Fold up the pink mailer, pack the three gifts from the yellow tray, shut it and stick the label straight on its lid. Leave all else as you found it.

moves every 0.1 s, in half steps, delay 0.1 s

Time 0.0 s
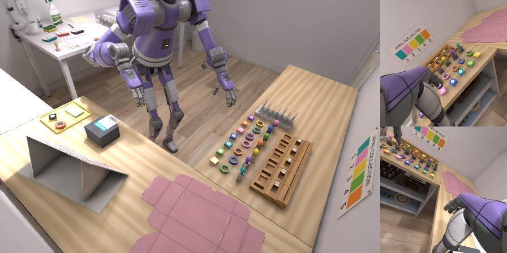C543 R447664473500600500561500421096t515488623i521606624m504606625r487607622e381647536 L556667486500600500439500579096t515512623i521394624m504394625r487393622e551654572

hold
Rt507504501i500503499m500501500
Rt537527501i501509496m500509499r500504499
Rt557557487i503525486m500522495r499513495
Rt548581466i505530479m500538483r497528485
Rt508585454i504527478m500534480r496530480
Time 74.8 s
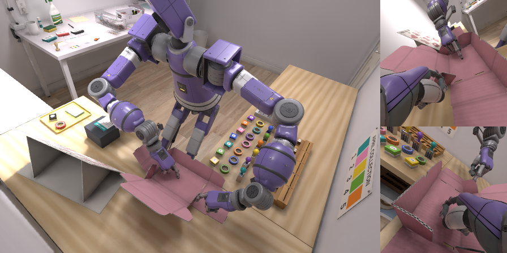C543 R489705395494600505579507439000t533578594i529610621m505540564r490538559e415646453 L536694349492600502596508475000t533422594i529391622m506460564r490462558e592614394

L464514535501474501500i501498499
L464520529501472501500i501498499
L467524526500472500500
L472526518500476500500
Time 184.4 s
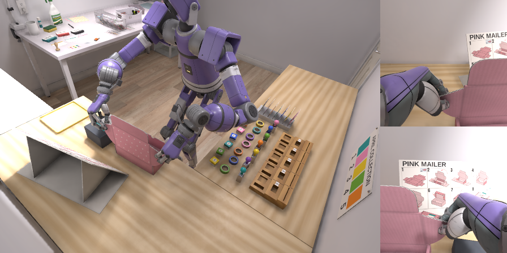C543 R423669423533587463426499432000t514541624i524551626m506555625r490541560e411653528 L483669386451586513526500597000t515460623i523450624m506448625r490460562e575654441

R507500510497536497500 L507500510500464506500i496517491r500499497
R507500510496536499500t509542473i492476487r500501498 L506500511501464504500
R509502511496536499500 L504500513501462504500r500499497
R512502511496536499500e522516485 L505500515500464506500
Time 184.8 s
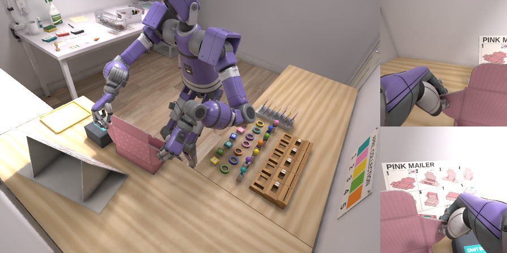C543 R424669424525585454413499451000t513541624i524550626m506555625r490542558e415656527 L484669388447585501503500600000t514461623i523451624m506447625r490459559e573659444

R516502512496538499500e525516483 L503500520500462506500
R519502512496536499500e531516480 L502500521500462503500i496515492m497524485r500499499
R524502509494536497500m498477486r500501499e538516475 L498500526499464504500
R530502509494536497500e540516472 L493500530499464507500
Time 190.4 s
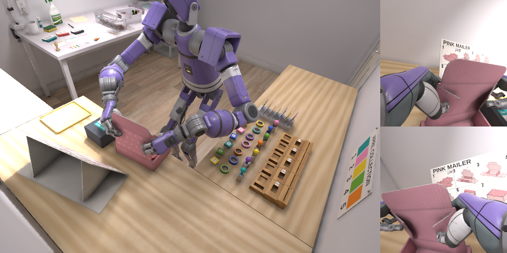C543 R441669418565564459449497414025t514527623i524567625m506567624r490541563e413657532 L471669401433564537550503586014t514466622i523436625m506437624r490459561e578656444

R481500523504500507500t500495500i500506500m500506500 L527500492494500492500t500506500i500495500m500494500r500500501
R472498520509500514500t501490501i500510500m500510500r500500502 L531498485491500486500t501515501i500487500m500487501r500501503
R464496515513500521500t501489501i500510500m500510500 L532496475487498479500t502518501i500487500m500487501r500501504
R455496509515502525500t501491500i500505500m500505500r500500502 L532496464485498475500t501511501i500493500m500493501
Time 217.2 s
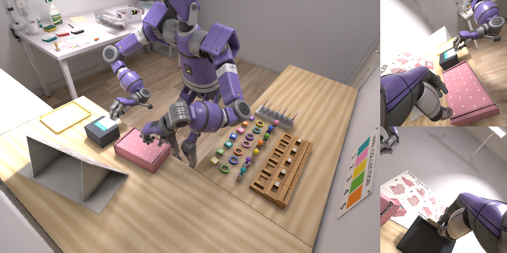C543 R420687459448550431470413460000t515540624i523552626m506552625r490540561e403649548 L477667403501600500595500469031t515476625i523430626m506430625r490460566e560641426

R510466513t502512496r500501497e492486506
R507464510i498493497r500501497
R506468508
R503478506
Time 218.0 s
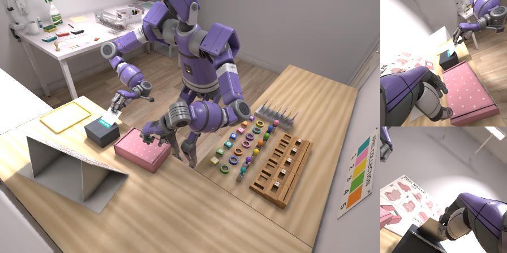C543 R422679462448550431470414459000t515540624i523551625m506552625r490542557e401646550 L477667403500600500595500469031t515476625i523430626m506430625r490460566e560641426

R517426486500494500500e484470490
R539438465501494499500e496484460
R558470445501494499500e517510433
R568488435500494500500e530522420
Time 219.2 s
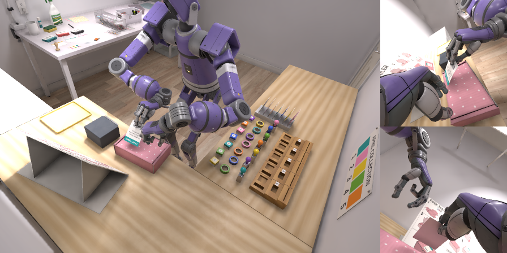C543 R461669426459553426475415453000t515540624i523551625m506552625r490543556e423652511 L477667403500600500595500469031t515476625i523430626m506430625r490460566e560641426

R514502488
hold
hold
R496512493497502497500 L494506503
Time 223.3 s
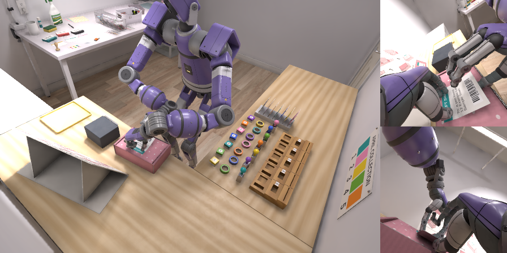C543 R464682428457545422475411462045t515512623i524572626m506572626r490540565e430662515 L457688413499600500595500469031t515477624i524430625m507431625r490460566e546652431

Rt501502500
Rt501504500 Lm500498501
Rt500505501
Rt500505501
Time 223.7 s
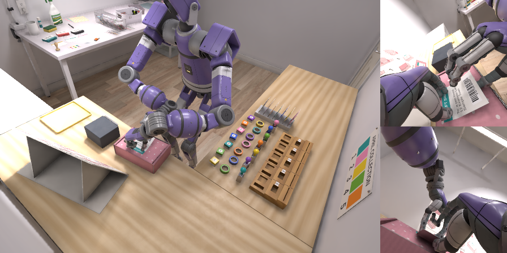C543 R464681428457545422475411462043t515514623i524572626m506572626r490540566e430662515 L457688413499600500595500469031t515477624i523430625m506430625r490460566e546652431

R501500504t500505501
R512500522
R522498541t500503500e505524530
R529494553e509534542 Li501500500m499498502
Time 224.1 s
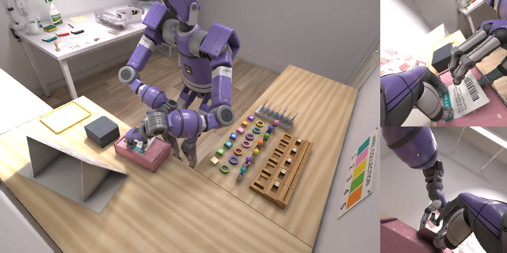C543 R466681432457545422475411462038t516519625i524572626m506572626r490540566e431665518 L457688413499600500595500469031t518476624i523430625m507430625r490460566e546652431

R521490556501498499500e502530549 Lt496500500
R477486553507496498500t499501500 Lt496500499
R439478555510492498500 L503514497t496500500
R420472557511490497500e407454571 L501504499t496501500
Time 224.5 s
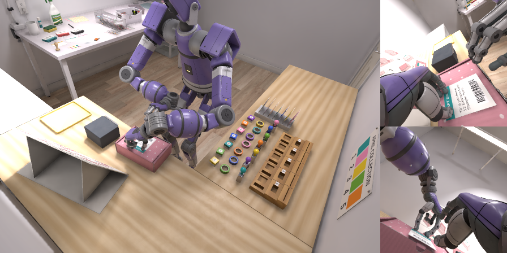C543 R463678445460549423475413457036t515521625i524572626m506572626r490540566e423666531 L457688413499600500595501469030t515475624i524430625m506430625r490460566e546652431

R420472557511490497500e409442574 L504496504t497501500i499500500m500498501
R420472557513490496500e415434582 L516494527t499501500
R430474552511490497500e431436581 L525496546t501500500
R461484532e463462547 L519504535t502500500m501501499
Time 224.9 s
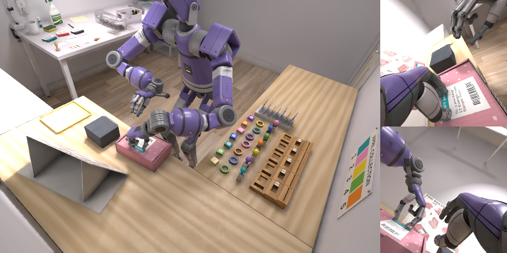C543 R448672456467556424477417449036t515521625i524572626m506572626r490540566e408656543 L459687417500600500595500469032t513476624i523430625m506428626r490460566e548652431

L507512513
R500502497 L503516500m500501499
L504516499
hold
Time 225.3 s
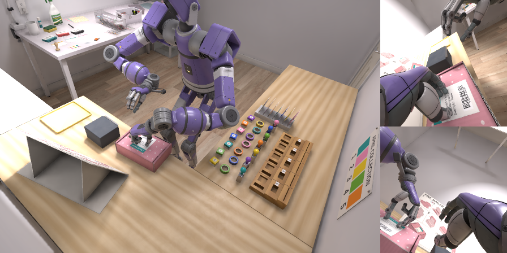C543 R445671458468557424477418447036t515521625i524572626m506572626r490540566e404651549 L461688420499600500595501469031t514476624i523430625m506429625r490460566e552654432

L503512500t501499500
L501504499t501494499i500503499m500503499r500500498
L504496504t502488498i500506499m500506499r500500497
L516492529t501486497i500507499m500507499r500500497
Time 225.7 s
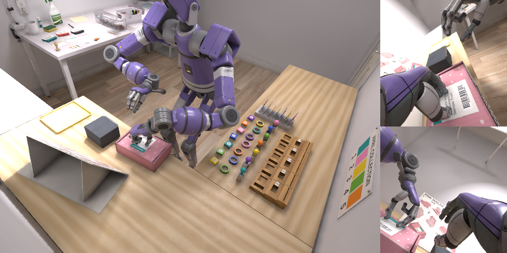C543 R445672458468557425477418447036t515521625i524572626m506572626r490540566e404651549 L461688420500600500595500469023t515470623i523433625m506432624r490460564e552654432

L525494546t500506501i501497501m500498501r500500502
L518504534
L506514514i500495501
L501516501
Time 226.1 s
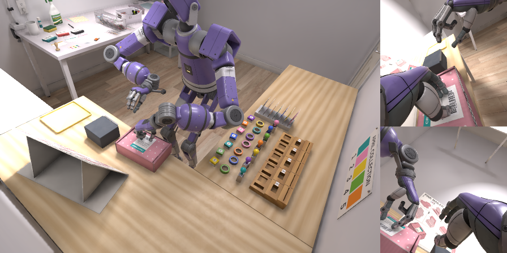C543 R445671458468557424477418448036t515521625i524572626m506572626r490540566e404651549 L465688427500600500595500469028t515474624i524431625m506431625r490460566e557654434

L503514500
hold
L501510499t500501501i500498500m500498501
L501496499t500502501
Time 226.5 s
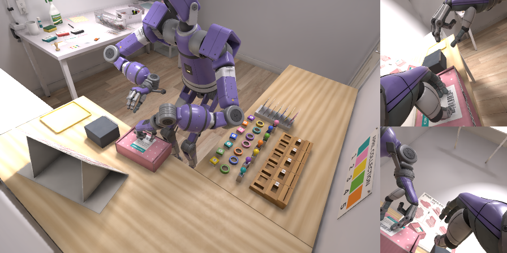C543 R445671458468557425477418448036t515521625i524572626m506572626r490540566e404651549 L465689428499600500595501469029t515475624i524431625m506431625r490460566e557655434

L501474499501496499500t500506501i500494500m500494501
L504438496500486503500t500511500i500490500m500489500
L517418491500478503500
L543428478500474503500m500495500
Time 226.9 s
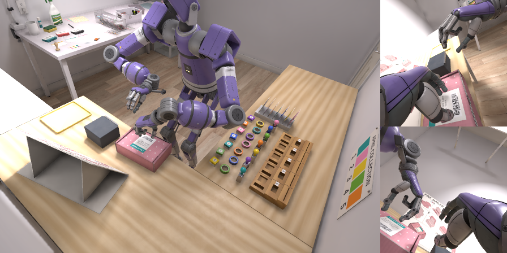C543 R445671458468557424477418448036t515521625i524572626m506572626r490540566e404651549 L467677426498600500597502478049t515485625i524421625m506421625r490460566e559651432

L566446463501472504500
L578462456500472506500
L583470455500472506500
L583476455501474504500
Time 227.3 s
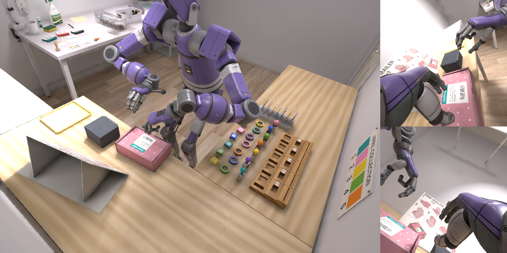C543 R445671458468557424477418448036t515521625i524572626m506572626r490540566e404651549 L480668419495600499600505497052t515487624i524420625m506419625r490460566e572645433

L583478455501474504500
L577480458500474503500e584416525
L570484462500478503500
L549486472500484503500
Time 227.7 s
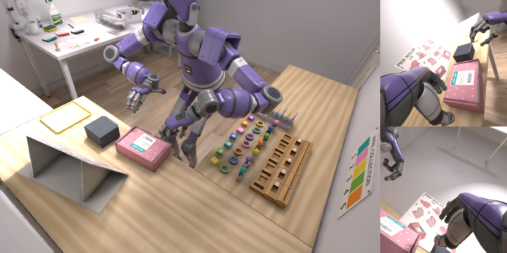C543 R445671458468557424477418447036t515521625i524572626m506572626r490540566e404651549 L498664409492600499598508516052t515487624i524420625m506420625r490460566e592630438

L521494487
R500500500501500499500 L504500499
hold
R500500500
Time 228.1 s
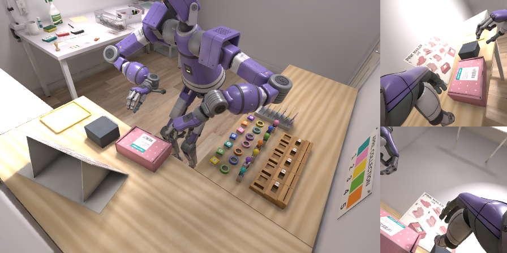C543 R445671458468558425477418447036t515521625i524572626m506572626r490540566e404651549 L502662407491600498597509521052t515487624i524420625m506420625r490460566e598617440

hold
hold
hold
hold
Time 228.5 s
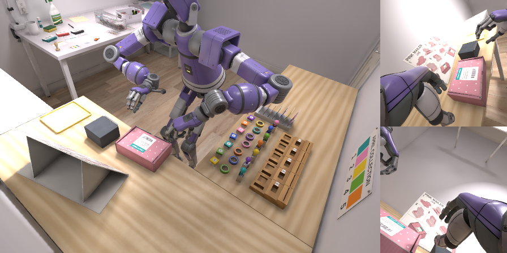C543 R445671458468558425477418447036t515521625i524572626m506572626r490540566e404651549 L502662407491600498597509521052t515487624i524420625m506420625r490460566e598617440

hold
hold
hold
hold
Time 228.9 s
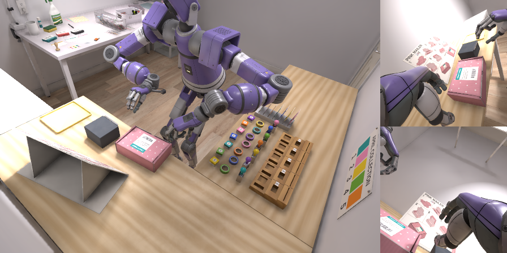C543 R445671458468558425477418447036t515521625i524572626m506572626r490540566e404651549 L502662407491600498597509521052t515487624i524420625m506420625r490460566e598617440

done
